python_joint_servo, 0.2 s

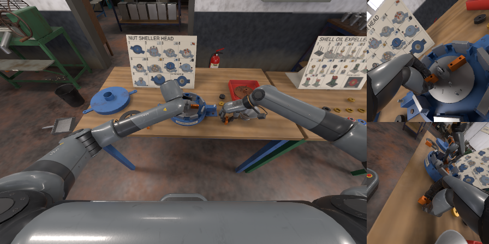R joints 31 72 -41 108 100 -55 -46, 522 -234 17, 1 0 -100, 27 96 0, 8, tips 17 34 123, 24 58 125, 6 58 124, -13 41 66. L joints 44 32 -56 102 19 -78 65, 607 25 48, 4 0 -100, -100 6 -4, 6, tips 16 -33 123, 24 -56 125, 6 -56 124, -14 -43 57. Torso joints 627. Base. Head 0 54. Camera 123 0 551, 58 0 -81, 0 -100 0
right.servo_j([0.543, 1.261, -0.724, 1.893, 1.739, -0.964, -0.799])
right.gripper.move(0.008)
right.move_thumb(0.017, 0.034, 0.123)
right.move_index(0.024, 0.058, 0.125)
right.move_middle(0.006, 0.058, 0.124)
right.move_ring(-0.013, 0.041, 0.066)
left.servo_j([0.765, 0.565, -0.985, 1.787, 0.332, -1.369, 1.140])
left.gripper.move(0.006)
left.move_thumb(0.016, -0.033, 0.123)
left.move_index(0.024, -0.056, 0.125)
left.move_middle(0.006, -0.056, 0.124)
left.move_ring(-0.014, -0.043, 0.057)
torso.move(0.627)
base.move(0.000, 0.000, 0.000)
head.move(0.001, 0.948)

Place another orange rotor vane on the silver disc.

right.servo_j([0.549, 1.275, -0.711, 1.906, 1.750, -0.975, -0.789])
right.gripper.move(0.000)
right.move_thumb(0.020, 0.054, 0.115)
right.move_index(0.024, 0.047, 0.120)
right.move_middle(0.006, 0.049, 0.120)
right.move_ring(-0.013, 0.041, 0.064)
left.servo_j([0.765, 0.565, -0.985, 1.789, 0.332, -1.369, 1.140])
left.gripper.move(0.000)
left.move_thumb(0.020, -0.060, 0.112)
left.move_index(0.023, -0.040, 0.119)
left.move_middle(0.006, -0.044, 0.118)
left.move_ring(-0.013, -0.042, 0.056)
head.move(0.003, 0.947)
